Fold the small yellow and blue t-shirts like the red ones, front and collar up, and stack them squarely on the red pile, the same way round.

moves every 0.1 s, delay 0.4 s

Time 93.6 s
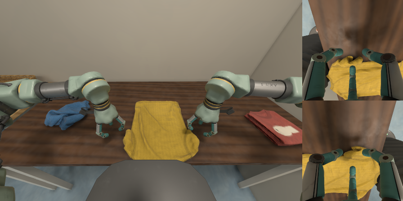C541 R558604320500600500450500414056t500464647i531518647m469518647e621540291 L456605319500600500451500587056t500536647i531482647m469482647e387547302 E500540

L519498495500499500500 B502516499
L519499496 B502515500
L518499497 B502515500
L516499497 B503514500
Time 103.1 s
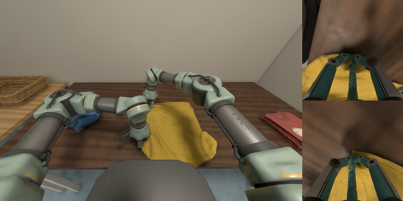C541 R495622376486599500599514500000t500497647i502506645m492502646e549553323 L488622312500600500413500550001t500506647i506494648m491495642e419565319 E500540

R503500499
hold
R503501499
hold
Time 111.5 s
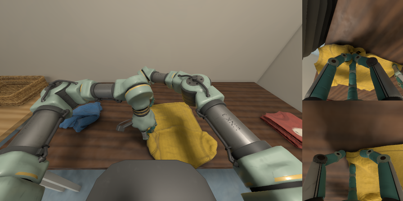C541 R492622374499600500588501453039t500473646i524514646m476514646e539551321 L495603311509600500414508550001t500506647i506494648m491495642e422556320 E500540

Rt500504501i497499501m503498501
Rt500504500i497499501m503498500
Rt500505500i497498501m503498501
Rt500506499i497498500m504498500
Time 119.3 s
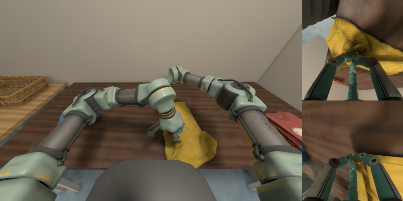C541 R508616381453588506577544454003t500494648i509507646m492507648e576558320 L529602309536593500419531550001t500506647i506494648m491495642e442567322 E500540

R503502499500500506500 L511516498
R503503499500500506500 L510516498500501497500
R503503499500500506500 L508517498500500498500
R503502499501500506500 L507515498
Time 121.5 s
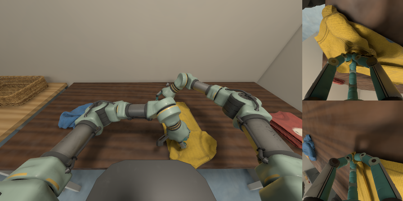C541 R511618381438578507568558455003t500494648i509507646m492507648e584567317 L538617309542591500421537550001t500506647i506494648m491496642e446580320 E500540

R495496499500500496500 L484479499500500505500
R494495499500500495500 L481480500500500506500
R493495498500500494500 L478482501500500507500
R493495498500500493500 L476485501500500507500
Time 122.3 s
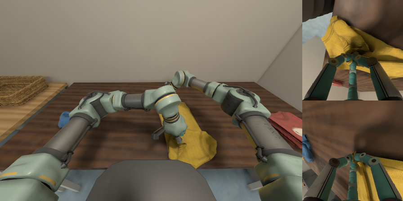C541 R509617381445584506573551455003t500494648i509507646m492507648e580562318 L529606309533595500418528550001t500506647i506494648m491496642e444567322 E500540

R492497498500500493500 L474496501500500507500
R491498497500500493500 L474499501500500507500
R490498497500500492500 L474502500500500506500
R490498497500500492500 L475506501500500506500
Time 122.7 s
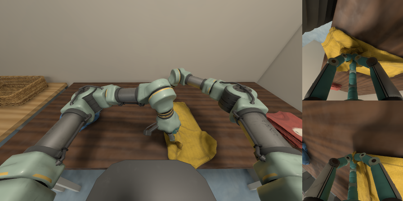C541 R507616381452588507577545454003t500494648i509507646m492507648e577559320 L521603310526597500416522550001t500506647i506494648m491495642e439562322 E500540

R490498497500500492500 L476509501500501506500
R491499497499500492500 L477512501500500507500
R492499497499501492500 L478513500500500507500
R492499497499501492500 L479514500500500507500
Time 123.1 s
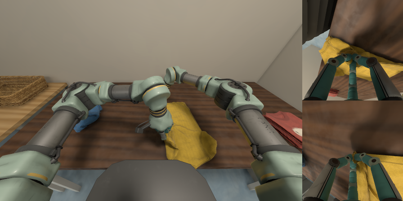C541 R505616380459591506580539454003t500494648i509507646m492507648e573557321 L513603310519598500415516550001t500506647i506493648m491495642e435560322 E500540

R493500497500500493500 L480514500500500506500
R493500497500500494500 L480516499500500505500
R494501497500500495500 L481517499500500504500
R495500497500500496500 L482518499500500505500
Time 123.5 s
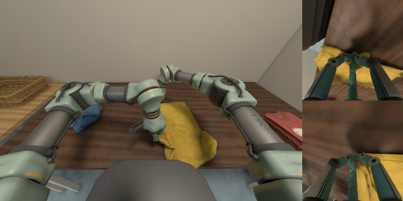C541 R502616380469595505583530453003t500494648i509507647m492507648e564553322 L504608311510599500414509550001t500506647i506493648m491495642e429559321 E500540

R496501497500500496500 L484518499500500505500
R497501497500500496500 L487518499
L491517499501500502500
L495514499501500501500
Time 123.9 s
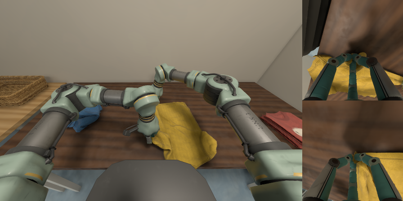C541 R500617379475597505585524453003t500494648i509507647m492506647e559552322 L497614311505600500414504550001t500506647i506493648m491495642e425561320 E500540

R500499499 L497510499
hold
hold
hold
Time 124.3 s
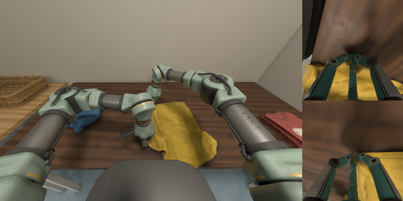C541 R499618379479598505586521453003t500494648i509507647m492506647e557551322 L492620311501600500413501550001t500506647i506493648m491495642e423564319 E500540

L499501499i462525460
L498501498t500475481i468522469m522512483
L497501497t500497493i490509488m505502496
L496501497t500518499i514495498m488492504
L496500497t500523501i520491500m483489506
L497499497t500523502i523488502m480487507
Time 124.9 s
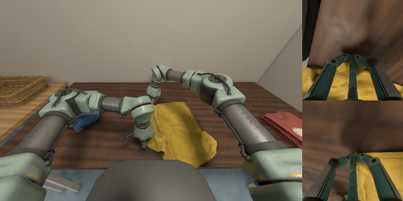C541 R499618379479598505586521453003t500494648i509508647m492506647e557551323 L492622311500600500414500550001t500506647i506493648m491495642e422565319 E500540

L497499497t500513501i512493501m483489504
L497500497t500504500i504498500m485491503
L497500498t500499500i499500500m488492503
L498501498t500498500m490494503
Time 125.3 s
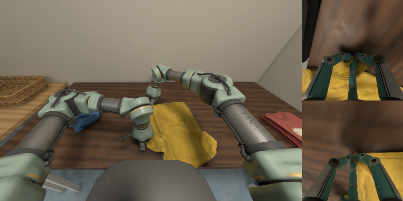C541 R499618379479598505586521453003t500494648i509508647m492506647e557551322 L491622311500600500413500550028t500524646i519489646m482490644e421565319 E500540

L498501498t500498500
L498501497
L497501497m494497502
L497501497m496498502
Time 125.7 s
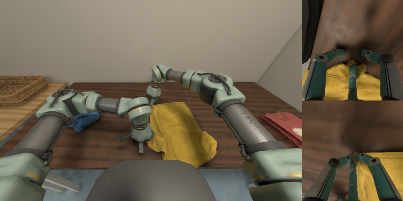C541 R499618379479598505586521453003t500494648i509508647m492506647e557552323 L489622310501600501414500550047t500531647i526485646m472483646e420565319 E500540

L497502497
L497502497m499500502
L496502497m500501501
L496501497m502502501
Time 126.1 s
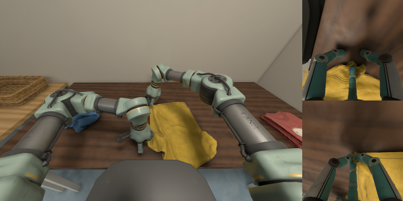C541 R499618379479598505586521453003t500494648i509508647m492506647e557552323 L488622310501600501414500550048t500530647i526485646m469482647e419565319 E500540

L496498497m504503501
L495494498m505504500
L494488500m506504500
L493482501m505503499
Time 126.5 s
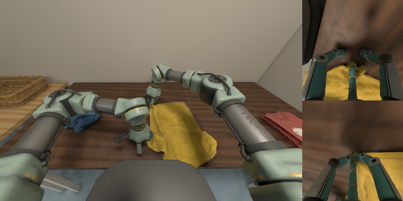C541 R499618379479598505586521453003t500494648i509508647m492506647e557552323 L488622309501600501414501550049t500530647i526485646m467481648e418565318 E500540

L492478502500503500500
L490478502500507500500m501500499
L489479503500512500500
L489481503500514501500
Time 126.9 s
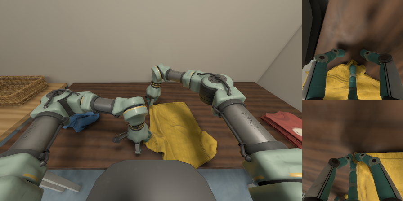C541 R499618379479598505586521453003t500494648i509508647m492506647e557551322 L486620309501600500413500550046t500530647i526485646m472484648e417564318 E500540

L490483504500514500500
L490486504500513500500
L492489503500510500500
L494492501500507500500
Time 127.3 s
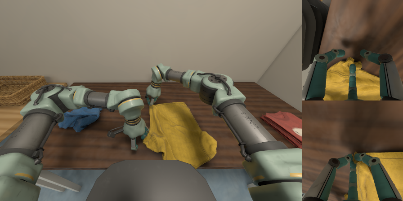C541 R499618379479598505586521453003t500494648i509508647m492506647e557551322 L482612310501600500418500558044t500530647i526485646m474485647e412556316 E500540

L497495500500504500500
hold
hold
hold
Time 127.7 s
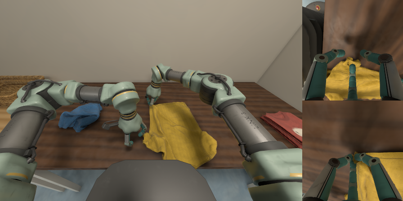C541 R499618379479598505586521453003t500494648i509508647m492506647e557551322 L479608312501600500428500569044t500530647i526485646m474485647e409552315 E500540

L503501499500497501500t500495500i496502500m505503499
L505503499500493501500
L509506498500489500500t500495500i496503500m505503500
L511508498500485500500t500496500i496503500m504502500
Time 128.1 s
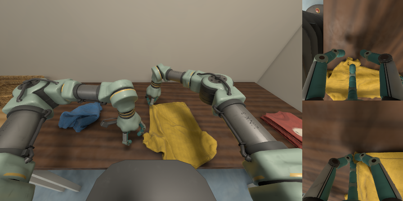C541 R499618379479598505586521453003t500494648i509508647m492506647e557551322 L478607312501600500429500571044t500530647i526485646m474485647e409552315 E500540

L512509498500482500500t500497499i497502499m503502499
L513509498500481500500t500489496i487507494m513508494
L512510498500480500500t500498499i497502499m503502499
L511510498500480500500t500494498i492505497m508505497
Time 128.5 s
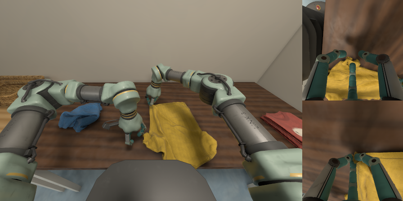C541 R499618379479598505586521453003t500494648i509508647m492506647e557551322 L481609312500600500422500562032t500524647i521488646m480488647e411554316 E500540

L510509499500479500500t500505502i505497503m494496503
L509509499501479500500t500504502i505497503
L508510499501480500500
L508512499500482500500
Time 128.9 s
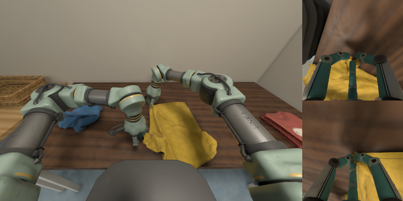C541 R499618379479598505586521453003t500494648i509508647m492506647e557551322 L484613311500600500411500545017t500518644i514492644m487492644e415558317 E500540

L507514499500484500500
L507516499500486500500
L505514498500489500500
L503510498500492500500
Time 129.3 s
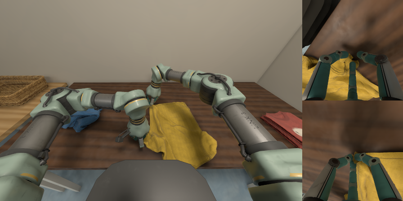C541 R499618379479598505586521453003t500494648i509508647m492506647e557551322 L487617311500600500402500520027t500521646i519489647m482489646e419564318 E500540

hold
hold
Lm498499502
hold
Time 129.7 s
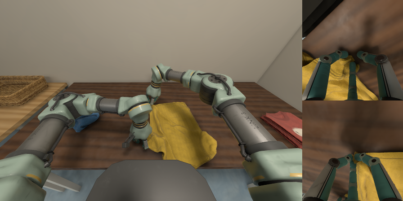C541 R499618379479598505586521453003t500494648i509508647m492506647e557551322 L489622311500600500400500505027t500522646i519489647m482490646e420569318 E500540

Lm497498502
hold
Lt500495500i496503500m502501501
hold
Lt500495500i495503500
L499502498t500495500i495502500m502501501
Lt500495500i495502500m502501501
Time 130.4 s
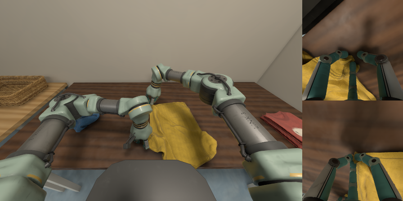C541 R499618379479598505586521453003t500494648i509507647m492506647e557552323 L490622312501600500400501503025t500521646i518490647m483490645e420569318 E500540

L499502498t500495500i495503500
Lt500495500i495503499m502501501
Lt500495500i495503499
Lt500495500i495503500m502501502
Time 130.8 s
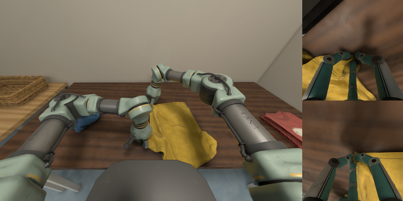C541 R499618379479598505586521453003t500494648i509508647m492506647e557552323 L490622312501600500400501503013t500514646i512493647m486492645e420569318 E500540

Lt500495500m497498502
Lt500494499i494503499
Lt500493499i498502499
Lt500492496i491506495m506503498
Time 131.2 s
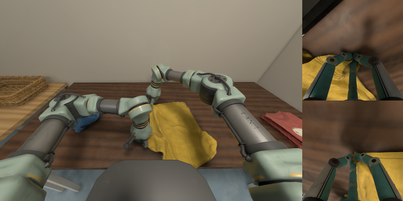C541 R499618379479598505586521453003t500494648i509508647m492506647e557551323 L490622312501600500400501503005t500508647i508495647m488494645e420569318 E500540

Lt500480487i476515481m521512487
Lt500470477i464523465m533519473
Lt500468475i461524460m533518470
Lt500468475m530514473
hold
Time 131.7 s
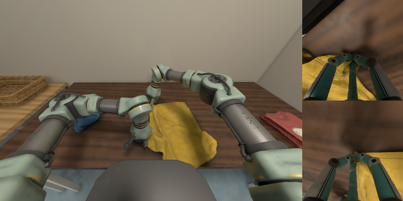C541 R499618379479598505586521453003t500494648i509508647m492506647e557552323 L489622312500600500400500503003t500506648i507494648m489494645e420569318 E500540

hold
hold
hold
hold
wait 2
